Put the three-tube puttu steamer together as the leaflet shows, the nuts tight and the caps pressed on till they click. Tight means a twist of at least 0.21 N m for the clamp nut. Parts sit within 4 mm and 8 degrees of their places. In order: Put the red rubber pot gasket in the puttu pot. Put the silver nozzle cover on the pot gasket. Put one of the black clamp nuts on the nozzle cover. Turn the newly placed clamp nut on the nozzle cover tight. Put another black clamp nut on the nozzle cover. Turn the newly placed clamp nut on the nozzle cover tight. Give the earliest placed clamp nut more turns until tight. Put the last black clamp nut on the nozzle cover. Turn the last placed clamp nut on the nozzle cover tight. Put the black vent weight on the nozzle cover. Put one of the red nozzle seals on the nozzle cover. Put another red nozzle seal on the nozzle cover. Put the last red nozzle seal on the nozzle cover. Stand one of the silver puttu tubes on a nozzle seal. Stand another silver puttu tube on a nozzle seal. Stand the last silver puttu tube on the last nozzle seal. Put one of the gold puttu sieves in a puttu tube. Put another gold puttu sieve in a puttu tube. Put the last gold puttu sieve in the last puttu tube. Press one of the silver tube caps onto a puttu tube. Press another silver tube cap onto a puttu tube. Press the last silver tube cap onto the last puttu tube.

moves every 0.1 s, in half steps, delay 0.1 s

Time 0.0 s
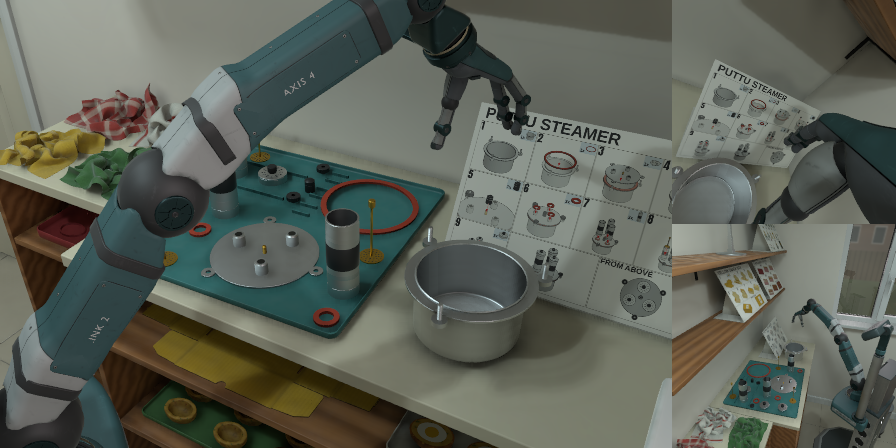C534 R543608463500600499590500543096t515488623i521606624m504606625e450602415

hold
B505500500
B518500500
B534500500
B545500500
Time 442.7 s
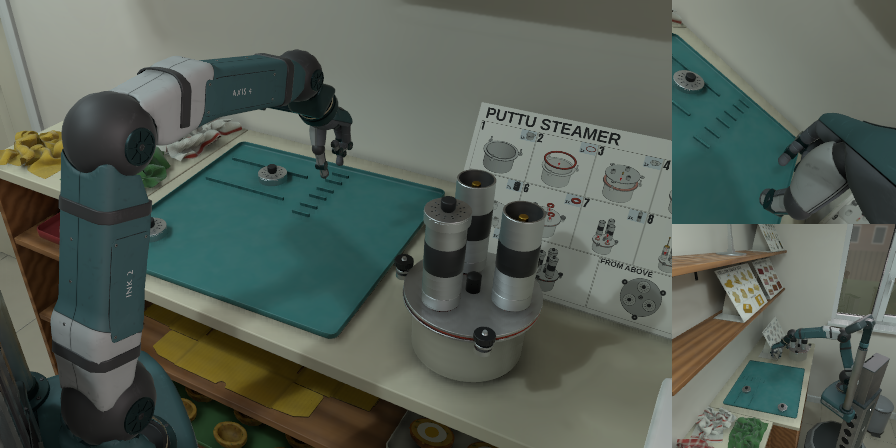C534 R493654525500600499551501586020t515522624i515572625m506543574e435588422

R444544600503482500500
R444544600503482500500
R444544600501484502500
R444544600501484502500
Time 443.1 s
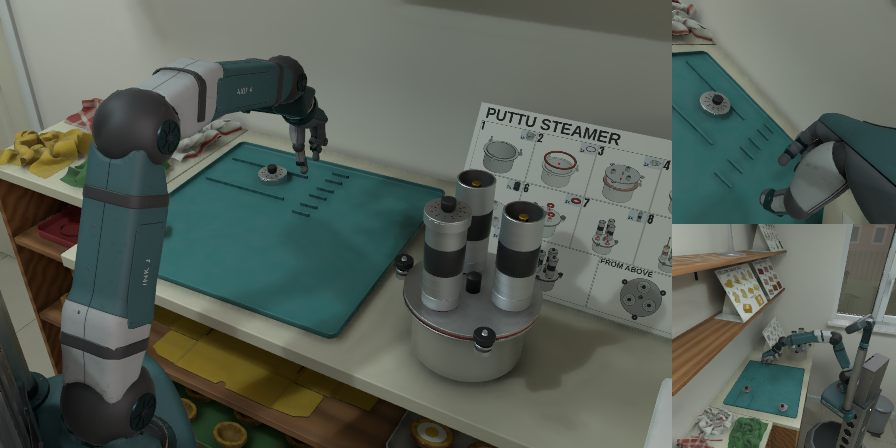C534 R482663545500600500540500592020t515522624i515572625m506543574e439592436

R444544600502484499500
R445542599503486500500
R445542599501488502500
R447542597501488502500
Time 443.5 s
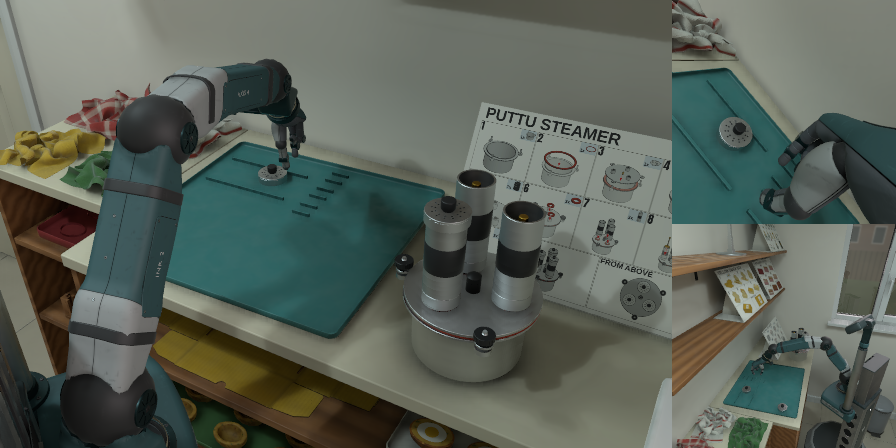C534 R471671565500600499530501595020t515522624i515572625m506543574e440602452

R449542593503488500500
R457534575503490500500
R468526555503494500500
R481514530
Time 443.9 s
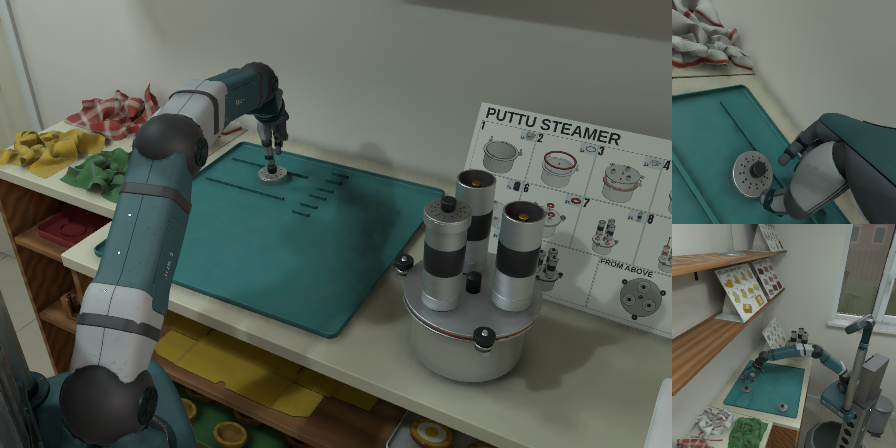C534 R462679582500600499523501597020t515522624i515572625m506543574e439615467

R494504511
hold
hold
R498516501
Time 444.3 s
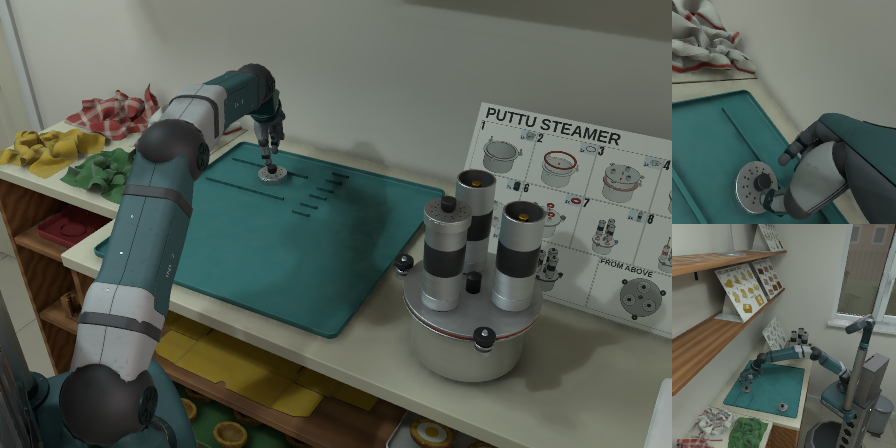C534 R461680585500600500522500598020t515522624i515572625m506543574e439618470

R500532503500498500500
R500538503
R500530500
R499518498500500500500
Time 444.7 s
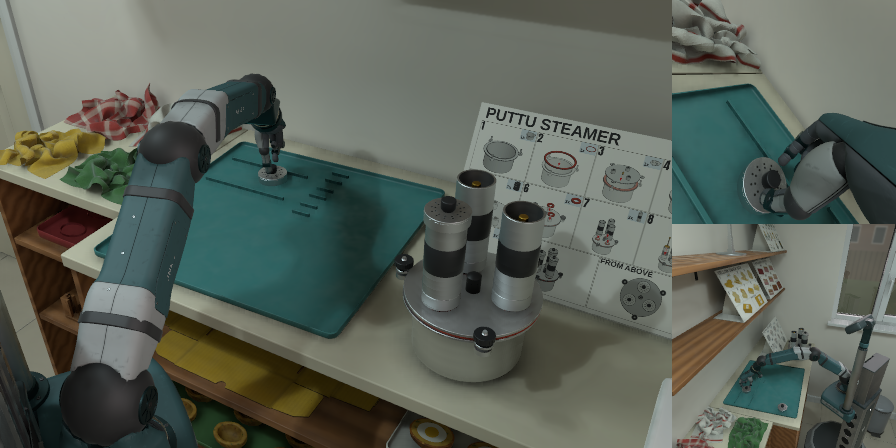C534 R461685586500600500522500598020t515522624i515572625m506543574e439620471

hold
hold
hold
Rt500504500i500495500
hold
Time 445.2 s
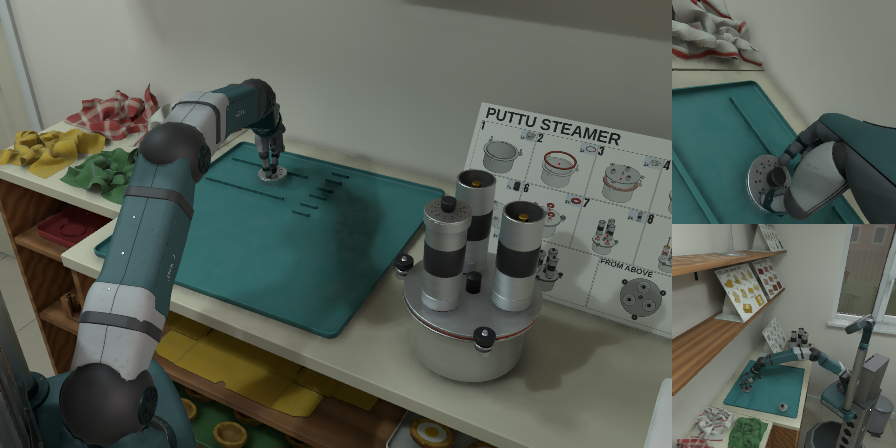C534 R460688585500600500521500598020t515522624i515572625m506543574e439620471

Rt500504500i500495500
Rt500503500i500495500
Rt500503500i500495500
Rt500503500i500495500
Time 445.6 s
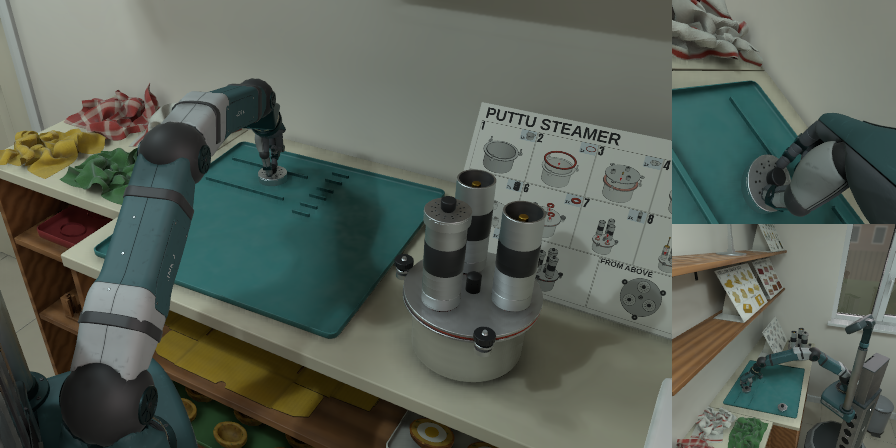C534 R460688585500600500522500598012t516527624i516565626m506543574e439620471

Rt500503500i500495500
Rt499503500i500495500
Rt500501500i500497499
Rt500506498i501493497m500500498
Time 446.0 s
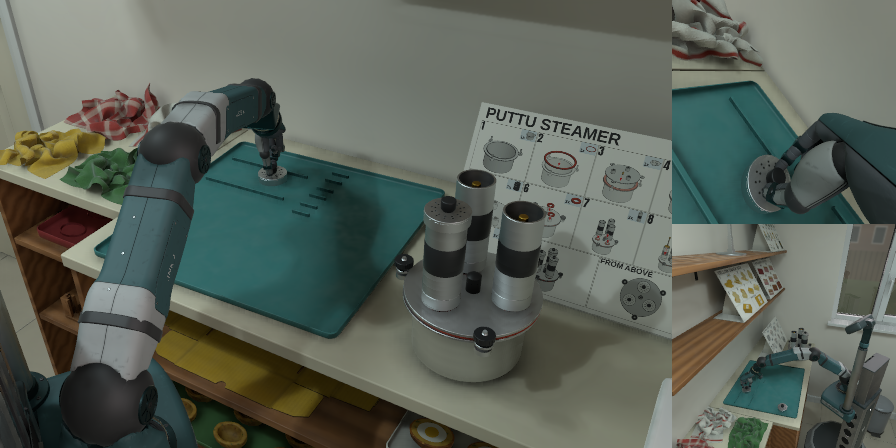C534 R460687585500600500522500598009t515529624i516562626m506543574e439620471

Rt501511497i502489496m500500497
Rt501513496i502488496m500500497
R502496499m500500497
R505478493m500500497
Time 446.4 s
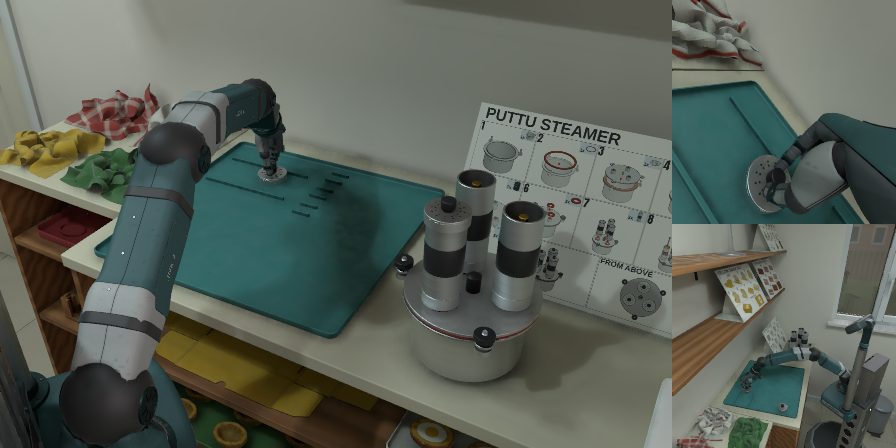C534 R460688585500600500522500598007t515530624i516560625m506544571e439620471

R512458484500502500500m500500497
R528444459500506500500t501512497m500500497
R544438438500510500500
R553438424500512500500m500500497
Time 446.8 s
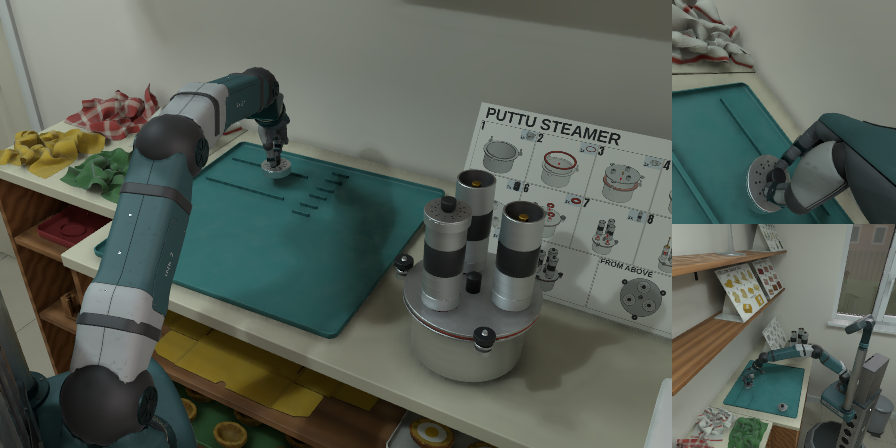C534 R464679580500600500524500597007t515530624i516560625m506544567e439615467

R558440420500512500500
R559442419498514501500m500500497
R561440417497514500500
R562440416497514500500
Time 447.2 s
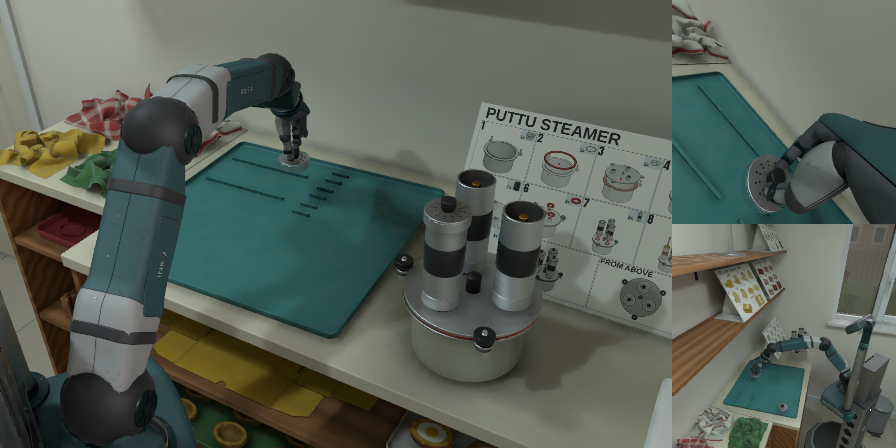C534 R474668565500600501532499595007t515530624i516560625m506544565e441603454

R561440417499514498500m500501499
R561440417500516500500
R562440416498516501500
R563442418497516500500
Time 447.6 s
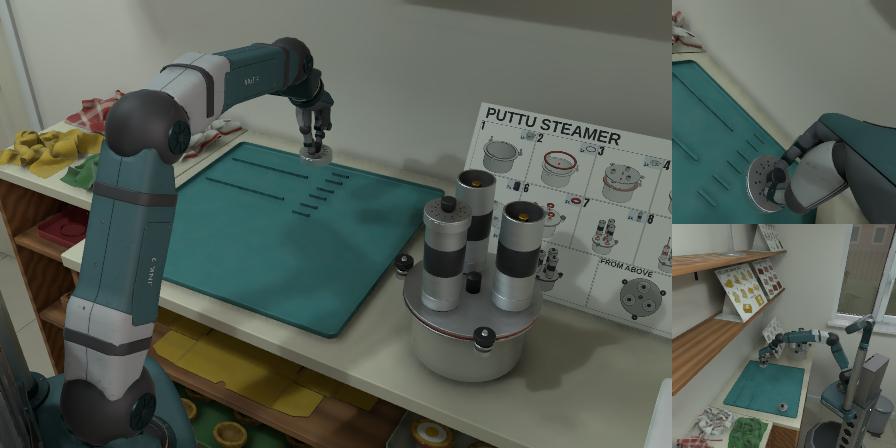C534 R488654546500600501544499590007t515530624i516560625m506545563e441595440

R563442418497516500500
R564442415500518500500
R564444415500518500500
R565446413499518498500
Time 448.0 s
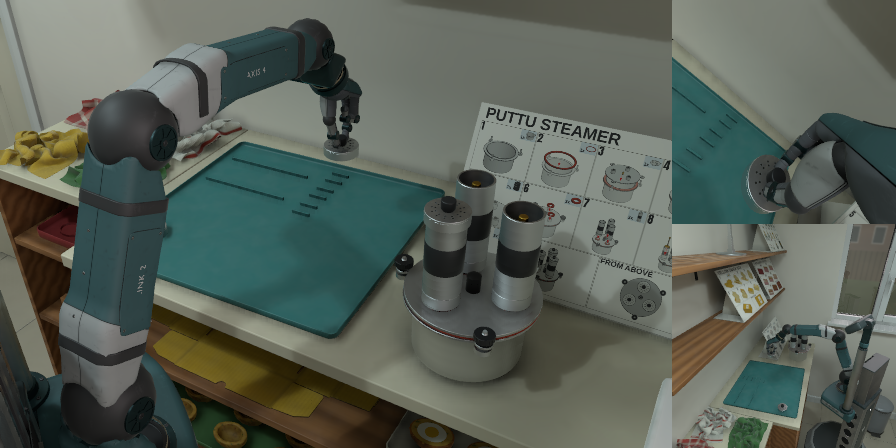C534 R500642529500600501554499584007t515530624i516560625m506545563e440590429

R565448413497520500500
R565450411498520501500
R565450411500522500500
R568452411499522498500
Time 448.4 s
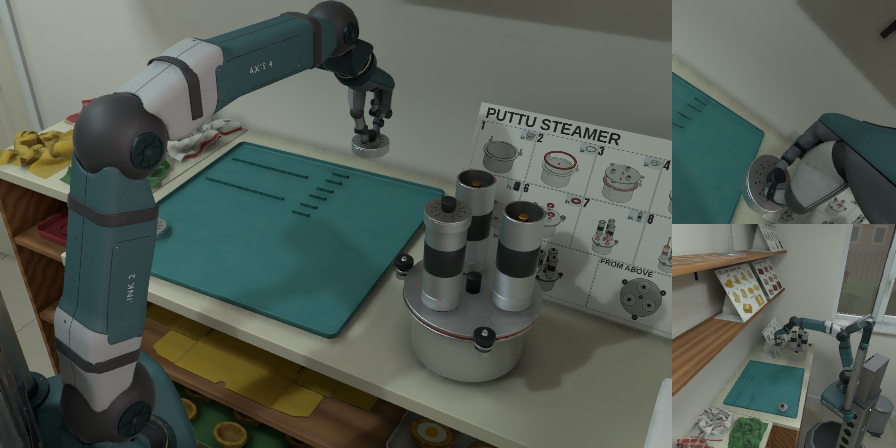C534 R512631512500600500566500575007t515530624i516560625m506545563e439588421

R570454410499522498500
R568458408497522500500
R567458407499522498500
R567460407499522498500
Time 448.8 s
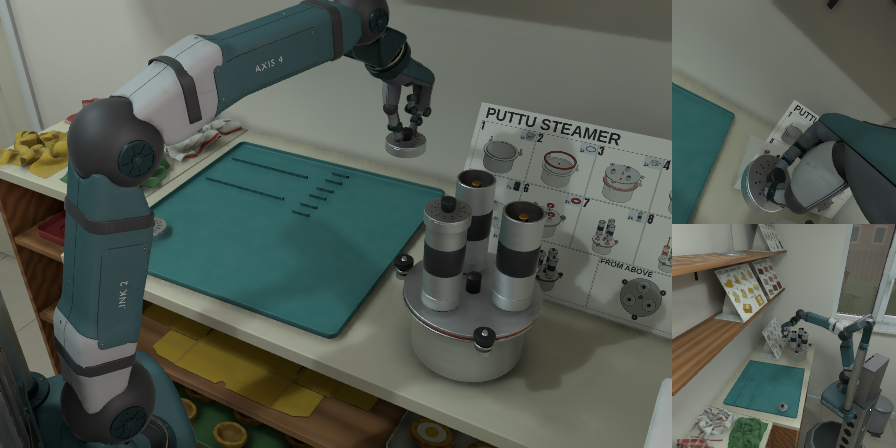C534 R525622494500600500577500564007t515530624i516560625m506545563e439587417

R570460407500524500500
R571462405498524501500
R568462405500524500500
R568460405499522498500
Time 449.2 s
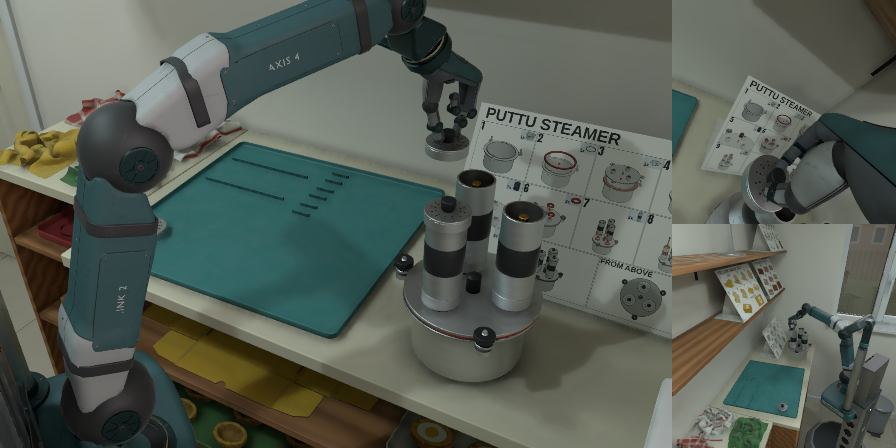C534 R539614475500600500587500550007t515530624i516560625m506545563e442587415

R570462404499522498500t502512497
R571468403499522498500
R568482405500522500500
R555516420500518500500
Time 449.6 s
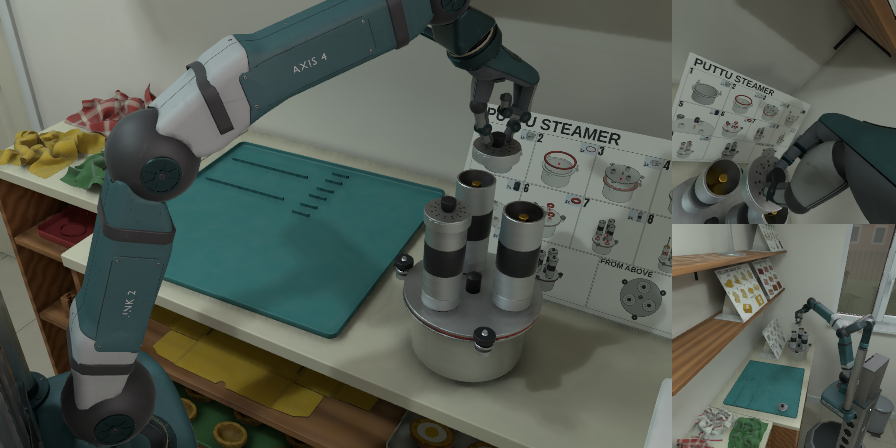C534 R552607456500600500594500535007t516530624i516560625m506545563e449589414

R542550439500512500500
R523562466499506498500
R511556485
R503534495
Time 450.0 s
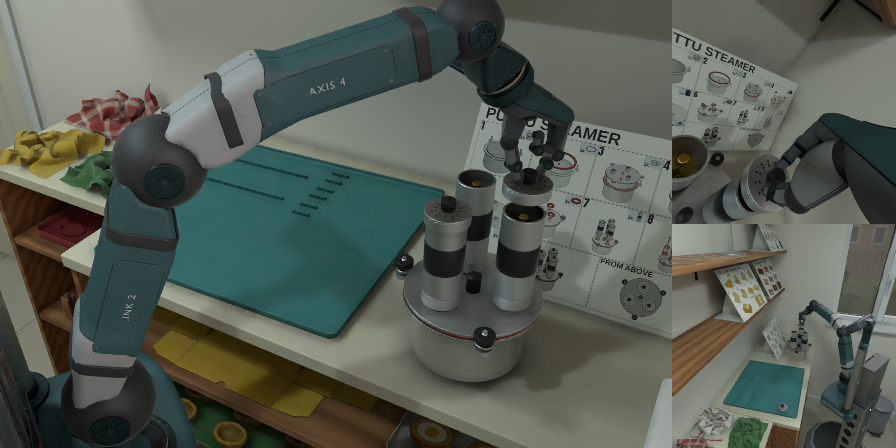C534 R559616446500600500596500528007t516530624i516560625m506545563e451590412

R500512497
hold
R499500498
hold
hold
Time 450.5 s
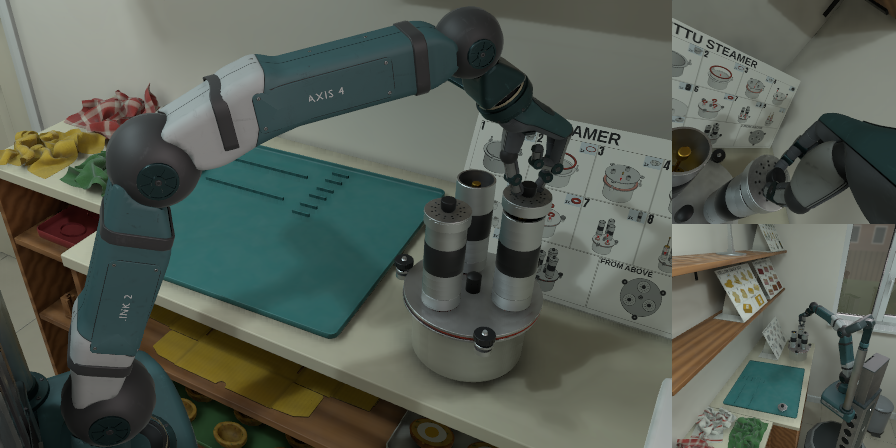C534 R559619446501600500596499528007t516530624i516560625m506545563e450589411

hold
R500502500
R498504501500498500500
R497506500
R499510498
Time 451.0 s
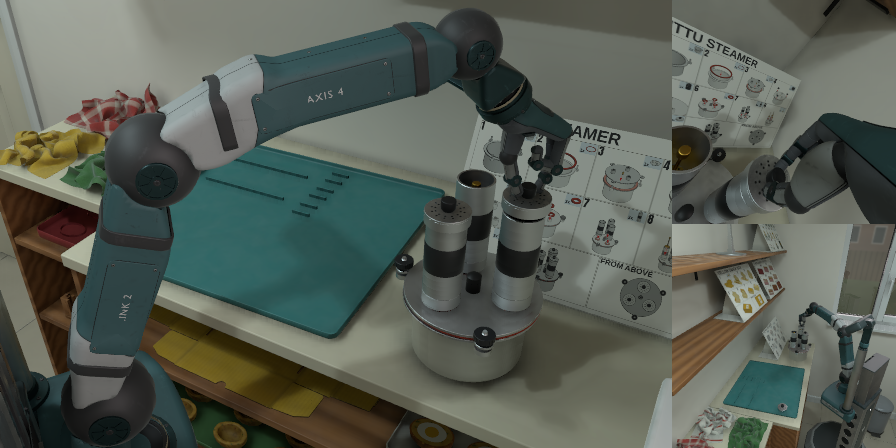C534 R559619446501600500596499528007t516530624i516560625m506545563e449589411

R500512500500500500500
R500512500
R500510500
R500506500
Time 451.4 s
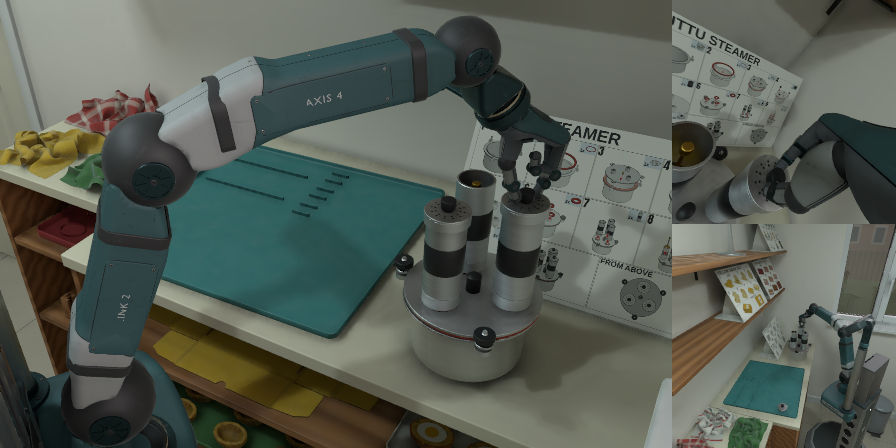C534 R559621446501600499596499528007t516530624i516560625m506545563e449589411

hold
R500500500
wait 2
R500506500
R500512500
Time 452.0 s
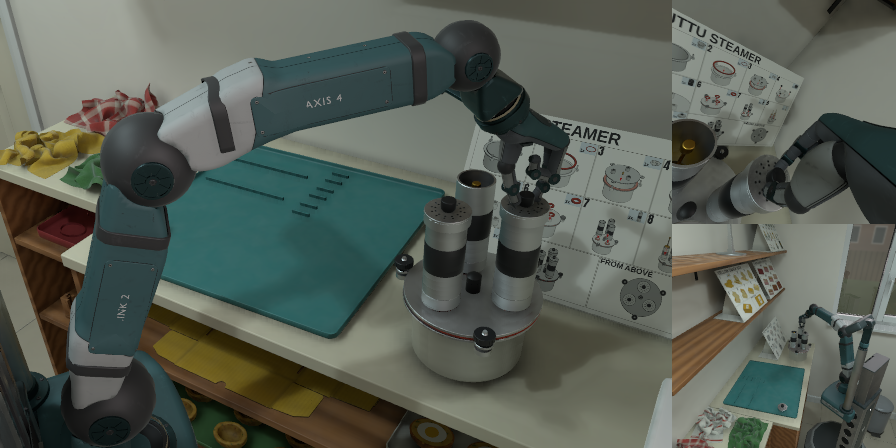C534 R559623446501600499596499528007t516530624i516560625m506545563e449589411

R500516500
R500516500
R500518500
R500524500
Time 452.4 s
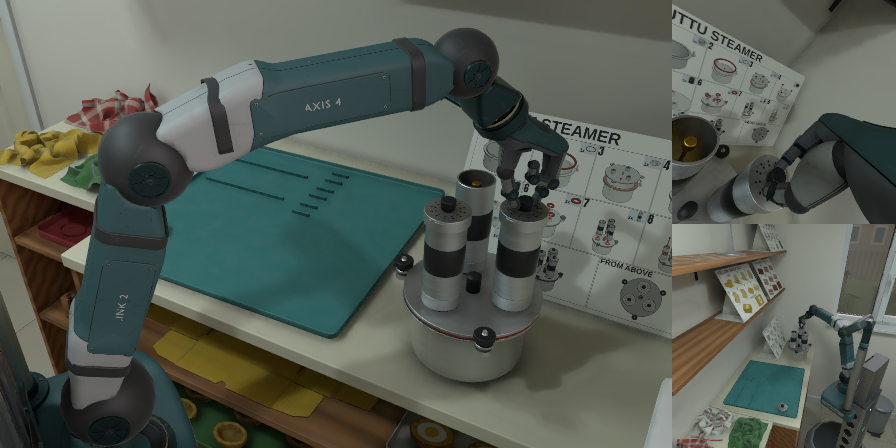C534 R559625446501600499596499528007t516530624i516560625m506545563e448589411

R503530500
R503534500
R503534500
hold
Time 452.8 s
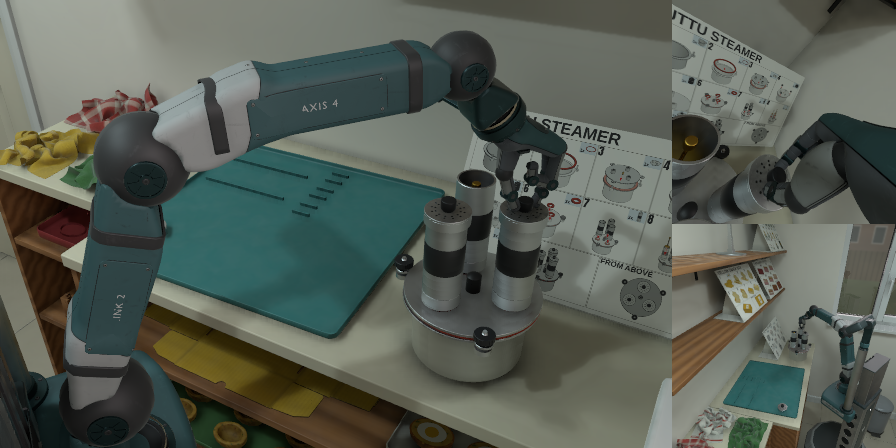C534 R559625446502600500596498528007t516531624i516561625m506545563e448588411

hold
R503526500t500505499i501493498
R503520500t501500500i500499500
R504514499t500498500i500502500
R504506499t500496500i500505500
R502484499t500492500i500510500m500500502
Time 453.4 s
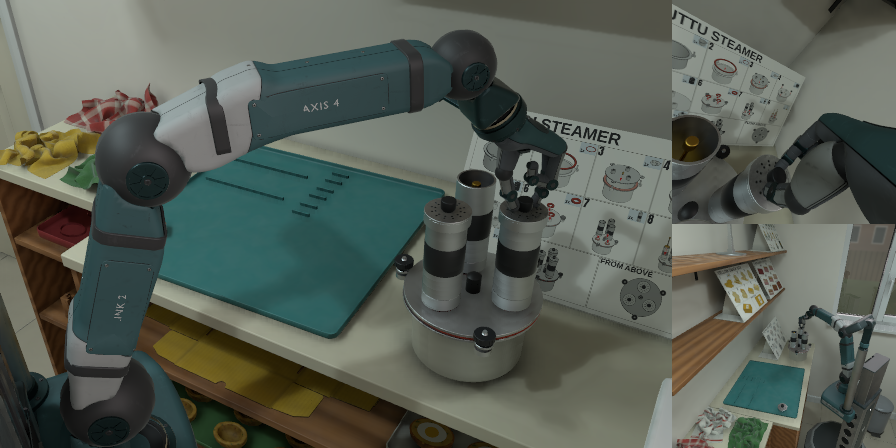C534 R559625446501600500596499528008t516530624i516561625m506545563e448589411

R497460503500498500500t500491501i500511501m500500504
R471454515500494500500t500495501m500500506
R443470532500490500500t500499500i500502500m500500506
R421494546500486500500t500501500i499499500m500500505
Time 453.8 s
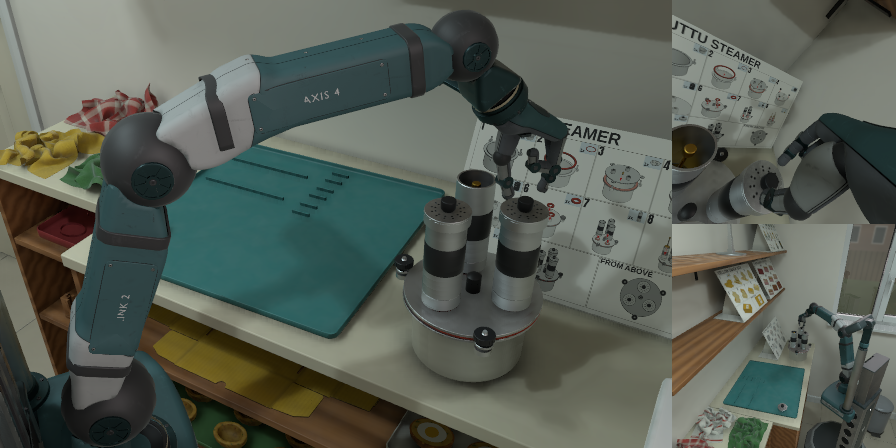C534 R557619447501600499595499530022t515521624i516572626m506545567e448589411

R409514551500484500500m500499505
R404526555500482500500
R404528558500480500500
R404528558500478503500
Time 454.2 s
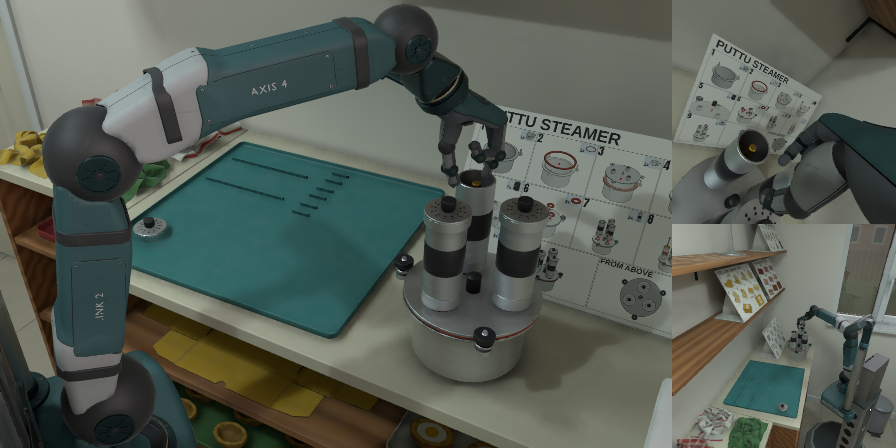C534 R539621457502600499591499541020t515522624i515572626m506544573e433585408

R404528558500478503500
R403528559501478502500
R403528559501476502500
R403528559500474503500
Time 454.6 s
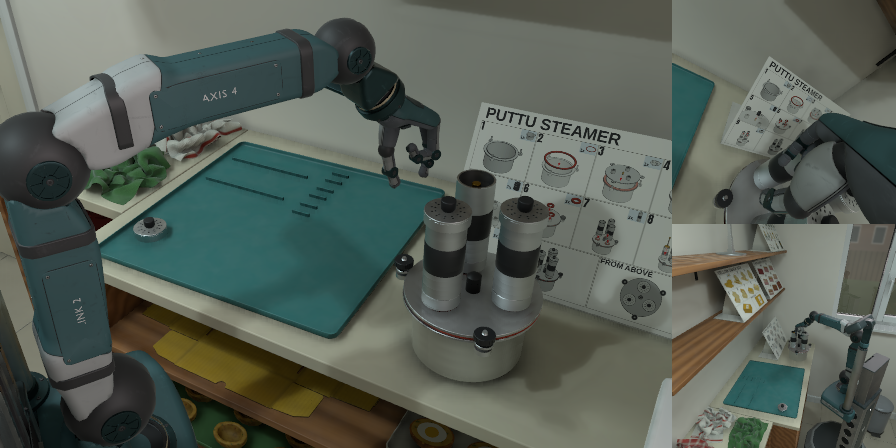C534 R522626466502600499585499553020t515522624i515572626m506543574e422585403

R401528560500474503500
R401530560501474502500
R401532560501472502500
R401534560501472502500
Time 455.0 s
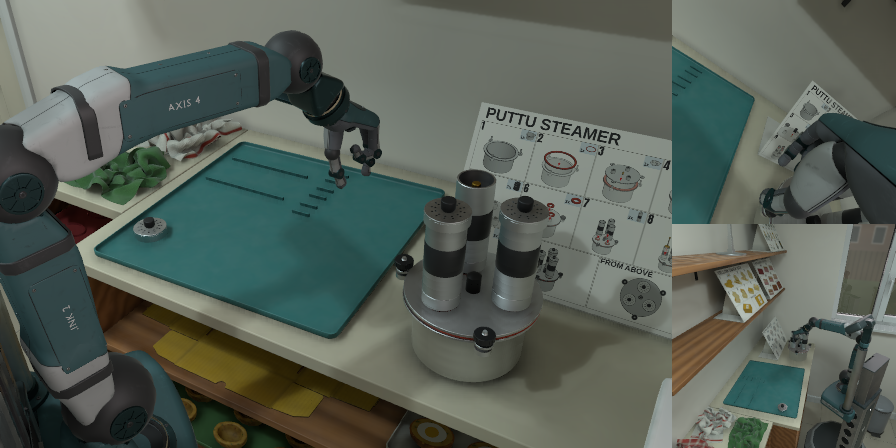C534 R500633479501600499573499569020t515522624i515572626m506543574e416585397

R403536559501472502500
R403538559501472502500
R401540560500470503500
R400542559500470503500
